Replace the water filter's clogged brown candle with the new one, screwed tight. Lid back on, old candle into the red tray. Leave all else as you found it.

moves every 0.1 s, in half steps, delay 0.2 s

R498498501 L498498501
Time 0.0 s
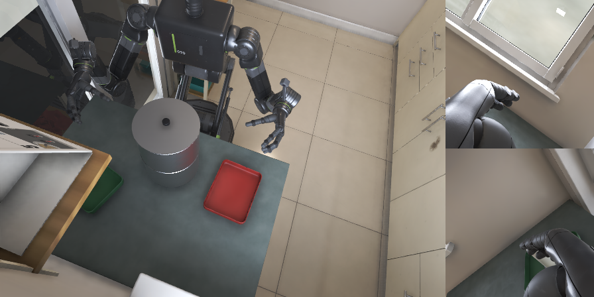C561 R410693387569527433428514432096t515488623i521606624m504606625r487607622l472604602e397751465 L550699374412519456461525589096t515512623i521394624m504394625r487393622l472396602e579761461

hold
R497498503 B500501500
B500502500
R495498504 L501498502 B501503499
R493498504 B501505499
R490500503 B501506499
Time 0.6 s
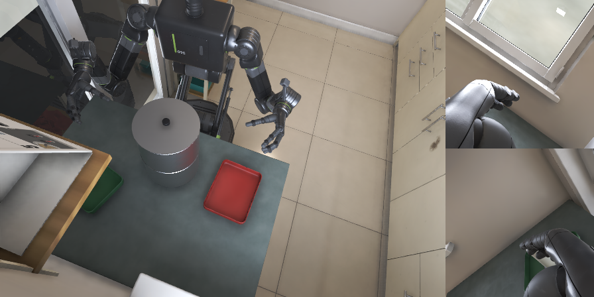C561 R410693387569527433428514432096t515488623i521606624m504606625r487607622l472604602e397751465 L550698373412519456461525589096t515512623i521394624m504394625r487393622l472396602e579761461

R490500503 B501506499
R488498505 B501507498
R484498506500498500500 B501509498
R487498506 B501510498
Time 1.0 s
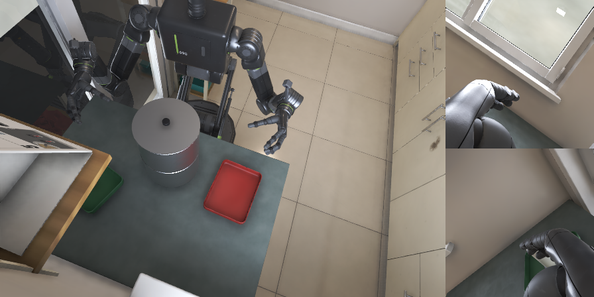C561 R410693387568527432428514432096t515488623i521606624m504606625r487607622l472604602e399751465 L552698372412519456462525589096t515512623i521394624m504394625r487393622l472396602e582761459

R487498506 B501510498
R481498506 B501511498
R480498507 B502512498
R478498508 B502513498
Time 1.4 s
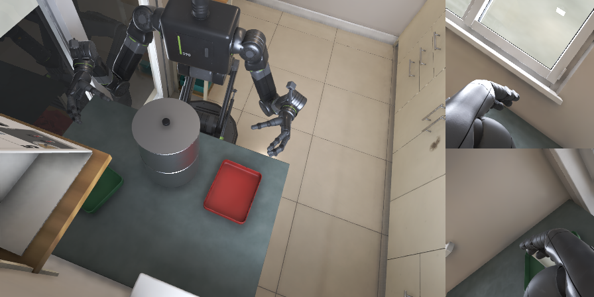C561 R410693387569527433428514432096t515488623i521606624m504606625r487607622l472604602e401751465 L555699370412519457462525589096t515512623i521394624m504394625r487393622l472396602e586761458

R478498508500498500500 B502514497
R478498508 B502514497
R477498509 B502515497
R475500508 B502515497
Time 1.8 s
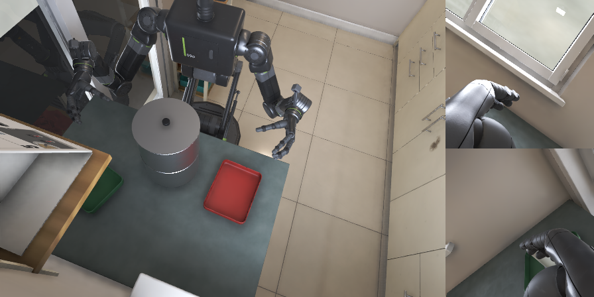C561 R410693387569527433428514432096t515488623i521606624m504606625r487607622l472604602e404750465 L560698368412520458463525589096t515512623i521394624m504394625r487393622l472396602e591761455

R474500509500498500500 B502516497
R474498509 B502516497
R474498509 B502517497
R474498509 B503517496
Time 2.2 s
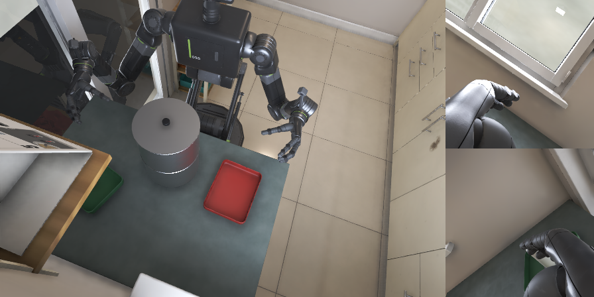C561 R410693387569527433428514432096t515488623i521606624m504606625r487607622l472604602e408750465 L565698365411520458464525590096t515512623i521394624m504394625r487393622l472396602e596761451

R472498510500498500500 B503518496
R474498509 B502518496
R471498509 B502518497
R471498512 B502518497
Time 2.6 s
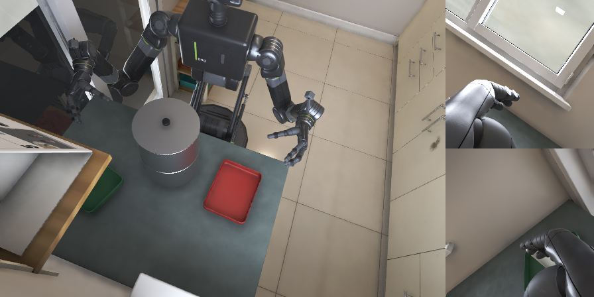C561 R410693387569527433428514432096t515488623i521606624m504606625r487607622l472604602e412749465 L570699361411520459465525590096t515512623i521394624m504394625r487393622l472396602e603761447

R472498510500498500500 B503517497
R474500509 B503517496
R471498509 B502517496
R471498509 B502518496
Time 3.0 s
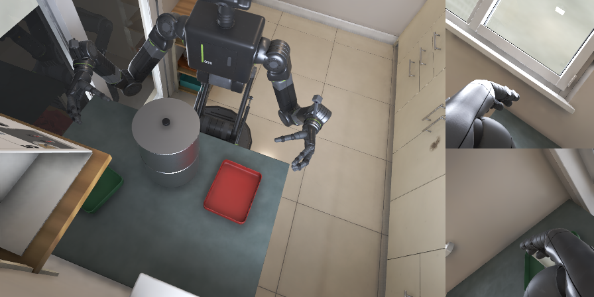C561 R410693387569527433428514432096t515488623i521606624m504606625r487607622l472604602e416748465 L575698358410519460465525590096t515512623i521394624m504394625r487393622l472396602e609761444

R475496511500498500500 B502517497
R475498511 B502517497
R474500509 B502516497
R475500508 B502516497
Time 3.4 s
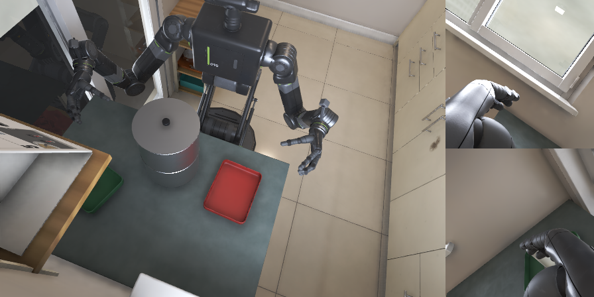C561 R410693387569527433428514432096t515488623i521606624m504606625r487607622l472604602e420746465 L581699354410519461466525591096t515512623i521394624m504394625r487393622l472396602e615761440

R475498508500498500500 B502515497
R478498508 B502515497
R478498508 B502514497
R480500507 B502513498
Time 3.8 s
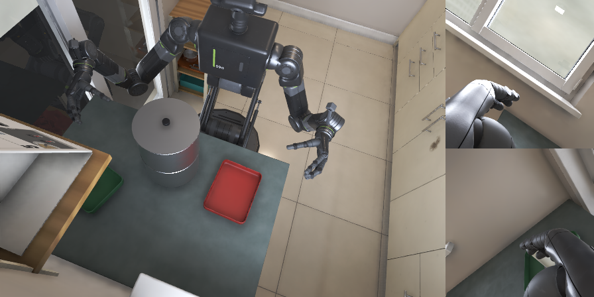C561 R410693387569527433428514432096t515488623i521606624m504606625r487607622l472604602e424745464 L585698351410520462467525591096t515512623i521394624m504394625r487393622l472396602e621761436

R480498507 B502512498
R481498508500498500500 B502512498
R482498507 B501511497
R485498504 B501510498
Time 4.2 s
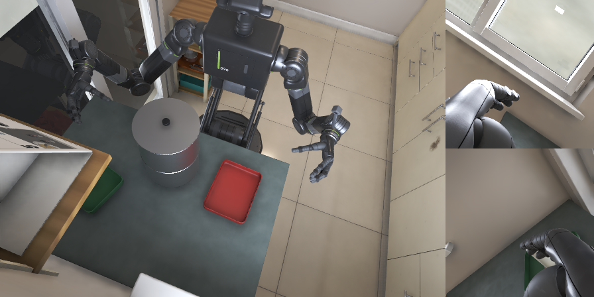C561 R410693387569527433428514432096t515488623i521606624m504606625r487607622l472604602e427744463 L589698348409520463468525591096t515512623i521394624m504394625r487393622l472396602e625761433

R487498506 B501509498
R487498506 B501508499
R488498505 B501507498
R491498502 B501506499
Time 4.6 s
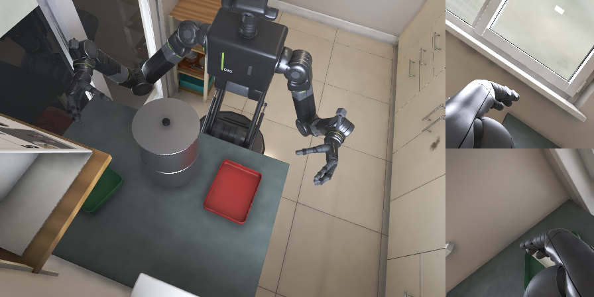C561 R410693387569528433428514432096t515488623i521606624m504606625r487607622l472604602e429743463 L592698346409520463468525591096t515512623i521394624m504394625r487393622l472396602e628761431

R494498502 B501505499
R495498504 B501504499
R495498504 B500503499
hold
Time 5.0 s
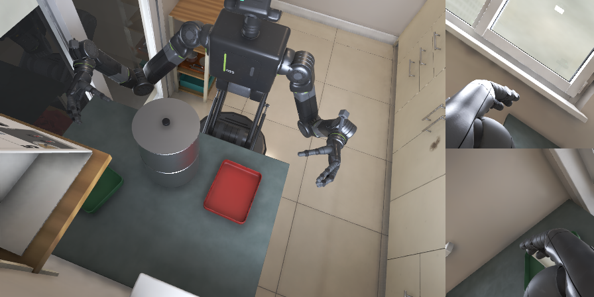C561 R410693387569527433428514432096t515488623i521606624m504606625r487607622l472604602e431742462 L594698345409520463469525591096t515512623i521394624m504394625r487393622l472396602e630761430

hold
hold
hold
hold
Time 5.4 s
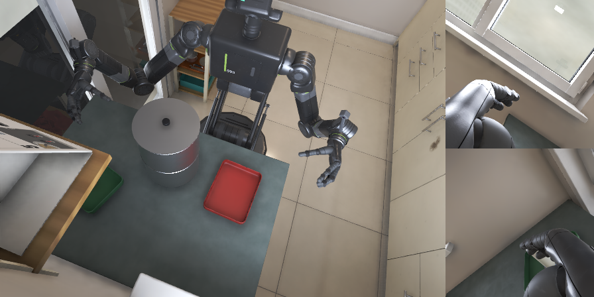C561 R410693387568527432428514432096t515488623i521606624m504606625r487607622l472604602e431742463 L594698345409520463469525591096t515512623i521394624m504394625r487393622l472396602e631761430

hold
R501494502 L501494502
R501484502e496484511 L501484502e511484507
R503470503e496470520 L503472503e515468511
R501456504498500501500e498454525 L503460503e516454515
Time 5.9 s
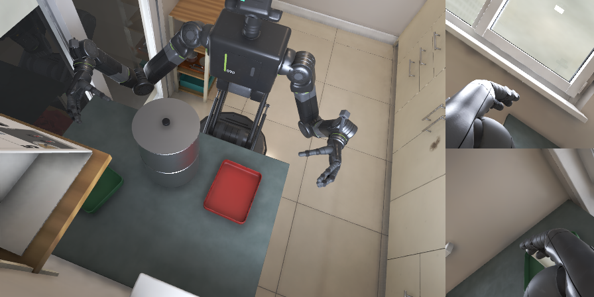C561 R410692387569528433428514432096t515488623i521606624m504606625r487607622l472604602e431741463 L594697345409519463469525592096t515512623i521394624m504394625r487393622l472396602e631760430

R501452504e498448523 L503452503498500501500e513448512
R501442502e496442520 L501442502e515442506
R501442502e494442515 L500444500e514442501
R500448500e498446513 L500448500e511446504
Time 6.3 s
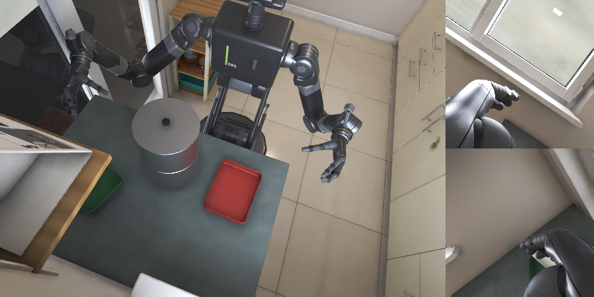C561 R410682388568527432428513432096t515488623i521606624m504606625r487607622l472604602e430730468 L594687346409519463469526591096t515512623i521394624m504394625r487393622l472396602e635749432

R502458499e502452512 L500456500e505452506
R502460499e505454512 L502460499e504454507
R500458500e502454512 L502458499e504454507
R500456500e501452510 L500456500e505452506
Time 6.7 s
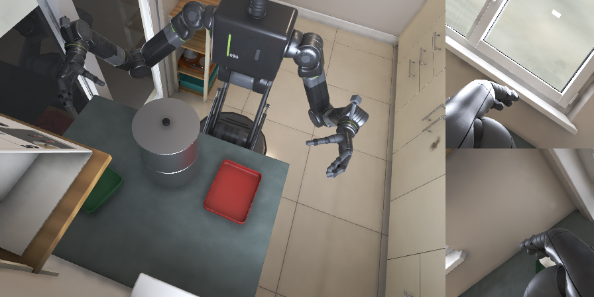C561 R410672388568527432428514432096t515488623i521606624m504606625r487607622l472604602e430720470 L594678346409519463469526591096t515512623i521394624m504394625r487393622l472396602e636739433

R500456500e502452509 L500458500e505452506
R500458500e502454509 L502460499e505454506
R500458497e499454508 L502458499e505454503
R500460497e499456508 L500460500e504456505
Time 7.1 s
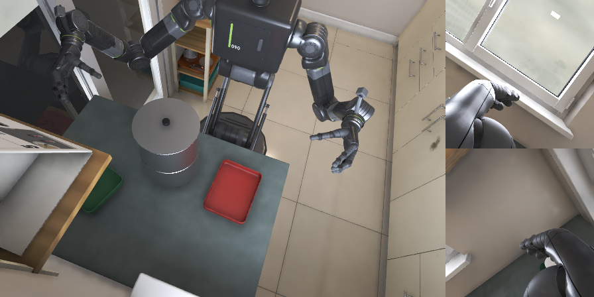C561 R410664388568527432428514432096t515488623i521606624m504606625r487607622l472604602e430710472 L594669346409519463469526591096t515512623i521394624m504394625r487393622l472396602e637729434

R502462499e501456507 L500462500e504456505
R500460500e502456509 L502462499502500499500e504456505
R500460500e499454508 L502460499e504454505
R500460500e499454508 L500458500e504454505
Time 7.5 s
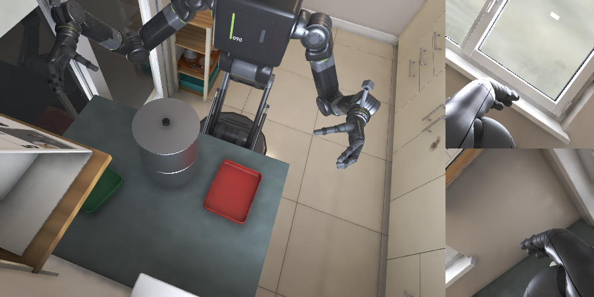C561 R410656387568527432428514432096t515488623i521606624m504606625r487607622l472604602e430701473 L594661346409519463469526591096t515512623i521394624m504394625r487393622l472396602e638720435

R502458499502500499500e498452510 L499456498e507452505
R500460497e498454510 L500460497e508452509
R500468497e500460513 L502470499e504458515
R500480500e499474511 L500480500e505472512
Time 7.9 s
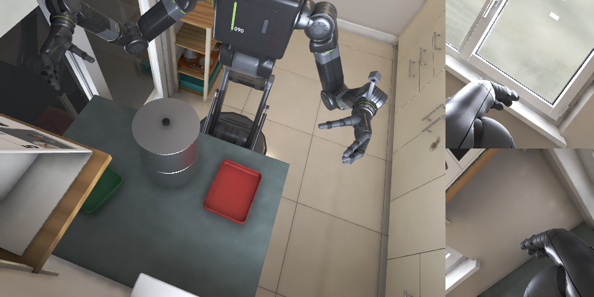C561 R410648387569527433428514432096t515488623i521606624m504606625r487607622l472604602e429691475 L594653345409520463469526591096t515512623i521394624m504394625r487393622l472396602e640710436

R501492502e498490510 Le505488506
hold
hold
L503496500
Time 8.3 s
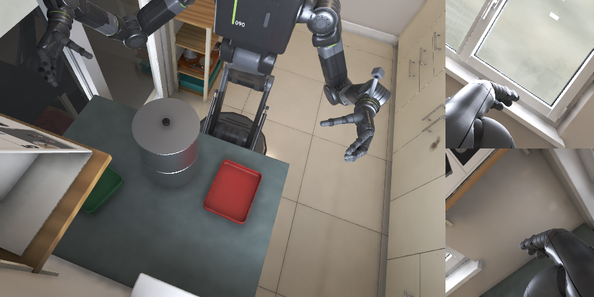C561 R410646387569527433428515432096t515488623i521606624m504606625r487607622l472604602e429688477 L594651345409520464469525592096t515512623i521394624m504394625r487393622l472396602e640706437

hold
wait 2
Ri501500500r500487501l500497502
Ri502500500m501500500r500460494l502476507
Ri502500500m502500500r502440468l506444494
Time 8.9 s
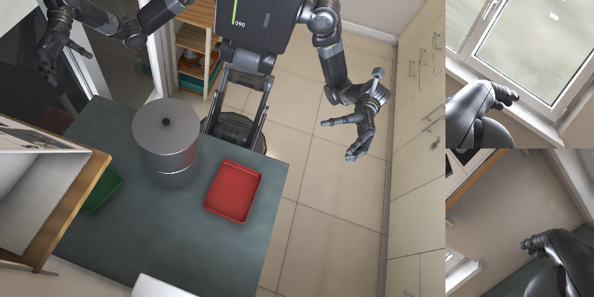C561 R410645387569527433428515432096t515488623i521606624m504606625r487606622l472604602e429688477 L594651345409520463469526592096t515512623i521394624m504394625r487393622l472396602e641706437

Rm502500500r503451451l507440465
Rr502478455l504465454
Rr501496477l501493469
Rl500501487
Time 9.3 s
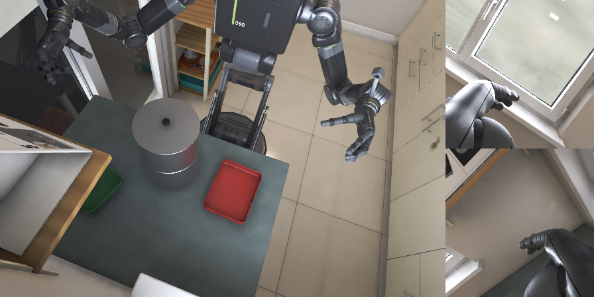C561 R410645387569527433428514432096t515488623i523606624m506606625r490541581l479539583e429688477 L594650345409520463469526591096t515512623i521394624m504394625r487393622l472396602e641706437

Rt500501500i500497501m500499500r500500497l501501495 Lt500499500i500501500m500501500r500501500l500501500
R502498499501500502500t500506501i500490501m500493500 L491500502497504497500t500494501i500506501m500507500r500507500l500505503
R503496500503502503500t500511501i500486501m500488500 L477502507492508491500t500489501i500511501m500512500r500512500l500508504
R504494499506502508500t500515501i501488500m500488500 L454504510483516483500t500485501i500514501m500512500r500512500
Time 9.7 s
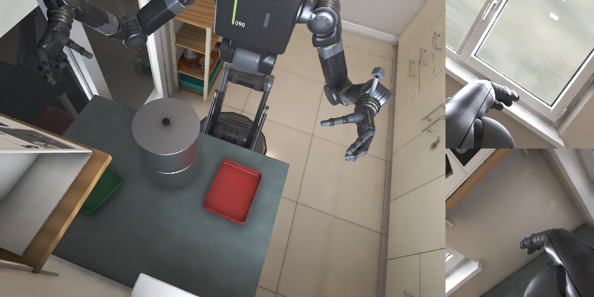C561 R410645387569527433428514432096t515489623i523603625m506605625r490540567l479539561e429687477 L594650345409520464469526592096t515511623i521396625m504395625r487394622l472397603e641706437

R509494498510504512500t500512500i501496500m500488500 L429506515475526474500t500487500i500512500m500512500r500512500l501507503
R513492497514506517500t500505500i500496500m500495500 L415506517468532469500t500488500i500511500m500512500r500512500l501507503
R516492497518506521500t500502500i499500500m501500500 L409508519466534466500t500487500i500511500m500512500r500512500l500511502
R517490496521506524500t500508500i500496500m500498500r500501499l500500499 L410508521466534469500t500487500i500511500m500512500r500512500l500514501
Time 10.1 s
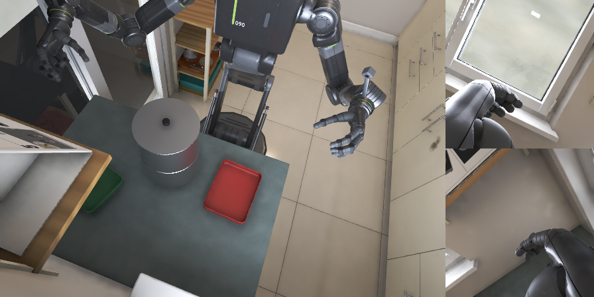C561 R411645387565535433425513435070t515505624i524590626m506590625r490540566l479539560e427685478 L582652348408529473487541590068t515494624i521412626m504411625r488410622l472406607e643704434

R517490496521506524500t500501500i500501500m500499500r500501500 L407508521464534470500t500499500i500500499m500501500r500505500l500509500
R519492494521506524500t500506500i500497500m500496500r500500499l500500499 L406508519464534470500t500491498i500504499m500502499r500505500l500507500
R518494493521506524500t500497500i500499500m500499500r500500501 L406508519464536470500t500499500i500504500m500504500l500503500e477482438
R518494493521508524500i500499500 L406508519467536470500t500497500m500505500r500503500l500503500
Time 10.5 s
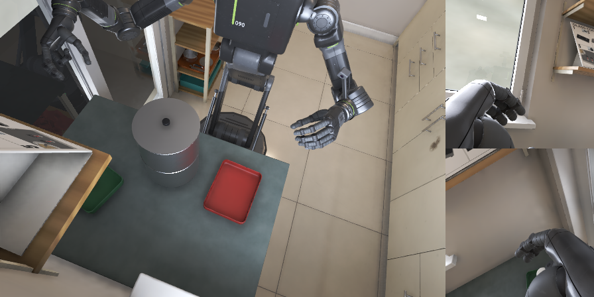C561 R414644386555555437421510440065t515509624i524588626m506589625r490540566l479539559e422677478 L563655353411544486519562576049t515484624i521421625m504421625r488422622l473420609e643700425

R516496494519508526500l500500501 L403506519467536470500i500503501m500504501r500502500
R518498493519506526500 L402506520466538469500t501489498i500505499m500502499
R518502493519506526500 L402506520465538472500t500501500i500501500m500501500
R519506492519506526500 L403508519468538472500t500502501
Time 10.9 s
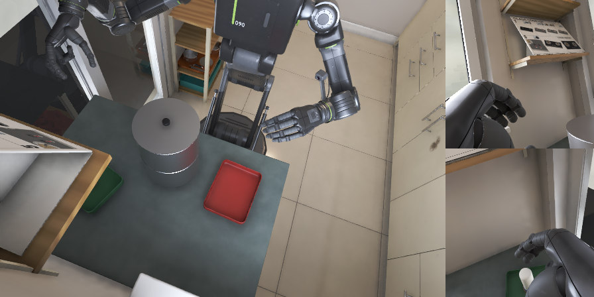C561 R417645385540572443416503445065t515507624i524587626m506587625r490540566l478539560e420670475 L544657357420560495550570551039t515480624i521426626m504426626r488426622l473424609e635695410

R518510490519508526500 L402508520467540470500
R517518489519508526500 L403506522467540470500
R517526489518506527500 L403506522467540473500
R512532490516506528500 L404506523467540473500
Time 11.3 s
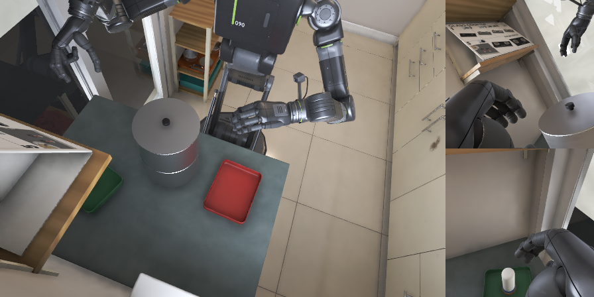C561 R419647383523585453414495450066t515506624i524587626m506587625r490540566l478539560e419666470 L524660361434575500574565518038t515480625i521427625m504426625r488426622l473424609e621688396

R509536492516504528500 L407506524468542472500
R505534496515502530500 L409504522468542472500
R503532500513502528500 L409504522467540473500
R500526503512500524500 L414506523468538475500
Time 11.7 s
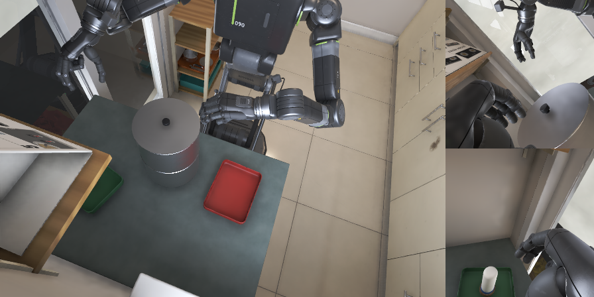C561 R420655381504593463414484451066t515506624i524587626m506587625r490540566l478539560e420665468 L505663365450587499585549480038t515480625i521427625m504426625r488426622l473424609e601677385

R501522504510500521500 L414506523470540473500
R501516504509500516500 L423506521472536474500
R501512504506500513500 L435504519476528478500
R500506503503500510500 L456502513483520483500
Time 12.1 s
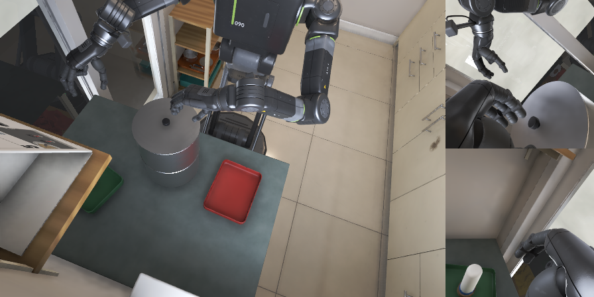C561 R419661381488595471417474450066t515506624i524587626m506587625r490540566l478539560e420666468 L487665369466594491582525448038t515480625i521427625m504426625r488426622l473424609e581663381

L474500509488514489500
R504500502501500504500 L488498505
R506498500501498502500 L497498503497502500500
hold
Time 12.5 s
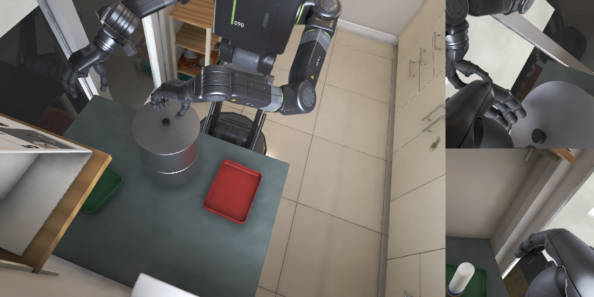C561 R418662382482595473419471450066t515506624i524587626m506587625r490540566l478539560e420666469 L478666371475596485576509435038t515480625i521427625m504426625r488426622l473424609e571656382

hold
hold
hold
hold
R504496505 L505496503
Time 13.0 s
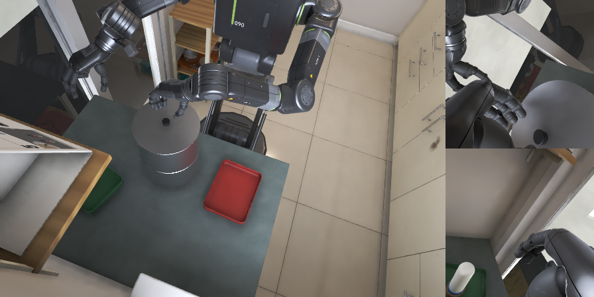C561 R418662382482595473419471449066t515506624i524587626m506587625r490540566l478539560e420666469 L478666371475595484575509435038t515480625i521427625m504426625r488426622l473424609e571656382

R505494503
hold
hold
hold
L500514500
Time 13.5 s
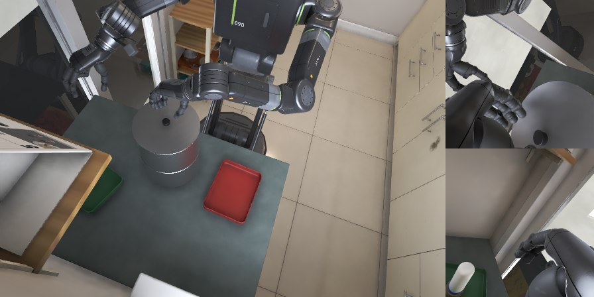C561 R419662382482595474419471449066t515506624i524587626m506587625r490540566l478539560e420666468 L478665371475595484575509435038t515480625i521427625m504426625r488426622l473424609e571656382

L496530495
L492548494
L491552492
L493544495
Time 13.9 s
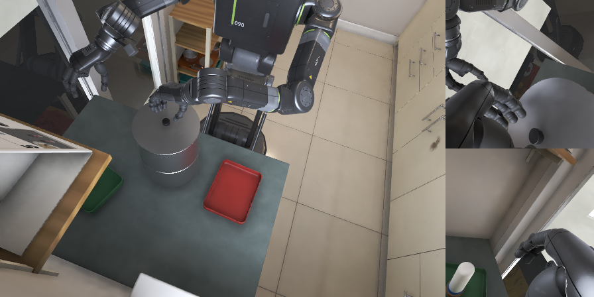C561 R419662382482595473419471449066t515506624i524587626m506587625r490540566l478539560e420666468 L477671370475595484575509435038t515480625i521427625m504426625r488426622l473424609e571659383

L496528498
L500514500
hold
hold
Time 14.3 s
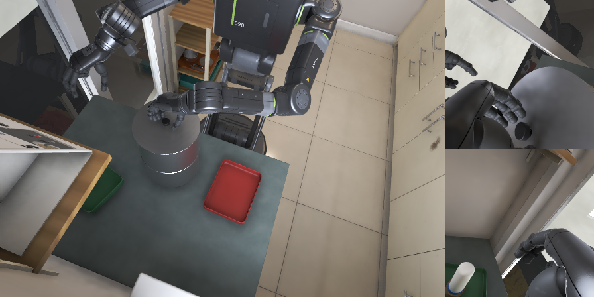C561 R419662382482595473419471449066t515506624i524587626m506587625r490540566l478539560e420666468 L476678369475595484575509435038t515480625i521427625m504426625r488426622l473424609e570662384

hold
Lt500496500i500503500m500503500r500503500l500503500
Lt500491500i500509500m500508500r500509500l500509500
Lt500487500i500512500m500512500r500512500l500512500
Lt501496500i500503500m500503500r500506500l500506500
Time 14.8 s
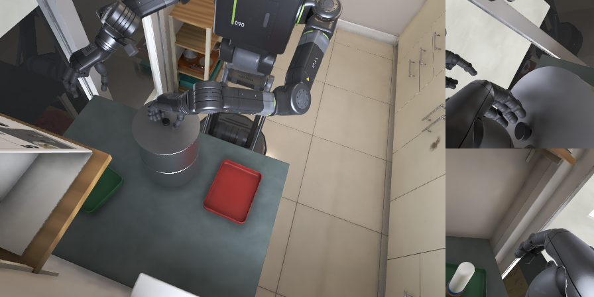C561 R419662382482595473419471449066t515506624i524587626m506587625r490540566l478539560e420666468 L476678369475595484576509435035t514478625i521429626m504428625r488428622l472426609e570662384

Lt502494498i500503499m500501499r500504500l500504500
Lt502489496i500505497m500501498
Lt503484495i500508497m500503498
Lt502487496m500503499
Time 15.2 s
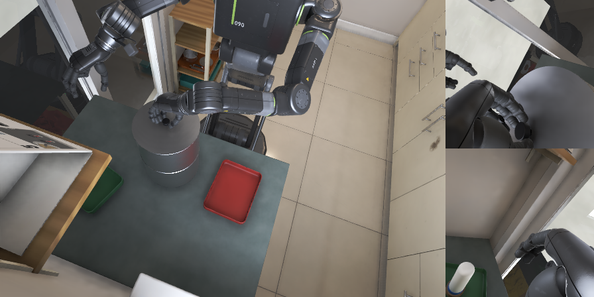C561 R419662382482595473419471449066t515506624i524587626m506587625r490540566l478539560e420666468 L475678369475595484575509435020t514470624i521436625m504434625r488437622l472435609e570662384

Li499509498m500504499r500501500l500501500
L503496503t502493499i499506499m500503500
R505498503500502500500 L503482503
R510498502 L506466500t502493498
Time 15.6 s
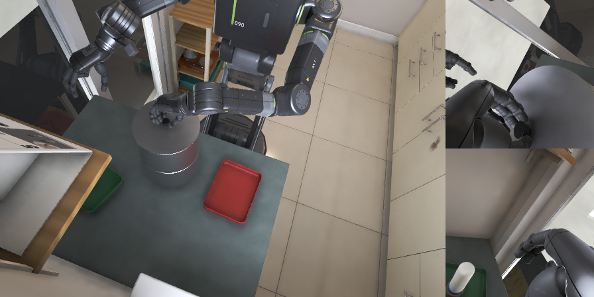C561 R419662382482595473419471449066t515506624i524587626m506587625r490540566l478539560e420666468 L476678369475595484576509435017t514468623i521436625m504435625r488439622l472437609e570662384

R518498500 L520448499500498500500t501490497i500508498m500504499r500502500l500502500
R525498502502500499500 L543444495500496500500i500507498m500503499
R535500501502502496500 L573456490500492500500t500489497i500508498
R541500502503502495500 L598478485500488500500t501487496i499509497m501504498
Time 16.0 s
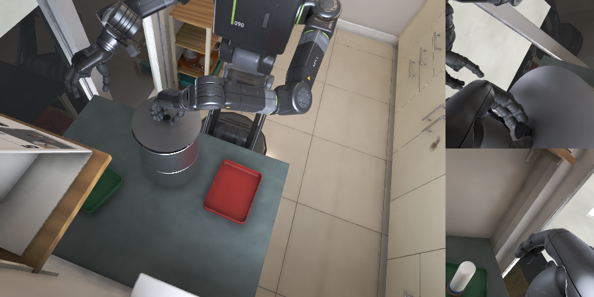C561 R421662382483595474419471449066t515506624i524587626m506587625r490540566l478539560e421666467 L479670368475596484576509436017t515468624i521436625m504436625r488441622l472439609e572659383

R548502501503502495500 L609494483500488500500t501486495
R551502501505504496500 L612496484500488500500
R551504501503504495500e514500470 L608496485500488500500t501485496i499509498m500505499
R548502501503502495500e506482474 L608496485502488499500
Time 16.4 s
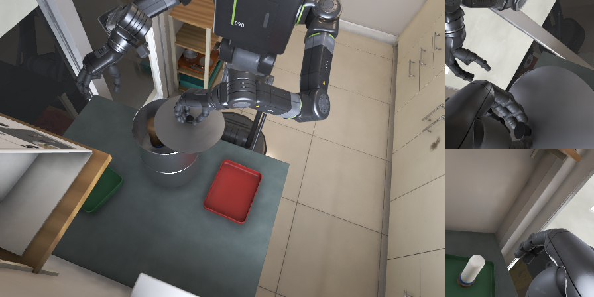C561 R430663382486596476417475450066t515506624i524587626m506587625r490540566l478539560e423668461 L500668365477595481581509443017t514468623i521437625m504436625r488441622l472439609e590663380

R551502501503502495500e491456484 L608496485502488499500
R551502501503502495500e486434486 L610496485500488500500
R551502501503504495500e485430489 L608508485500488500500
R551504501503504495500e494434481 L598524485500490500500
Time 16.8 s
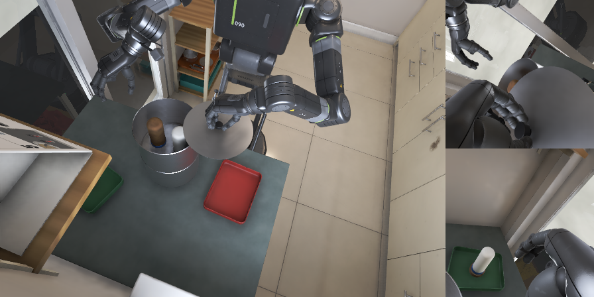C561 R440664382488597479415479452066t515506624i524587626m506587625r490540566l478539560e422660457 L522668361478595479586509450017t514468624i521436626m504436626r488441622l472439609e609667381

R551502501503502495500e499440480 L570554490502492499500
R549504503505502493500e502446480 L540586495
R549502503505502493500e509450474 L516602500
R548504501503504495500e511454473 L508606501e527544535
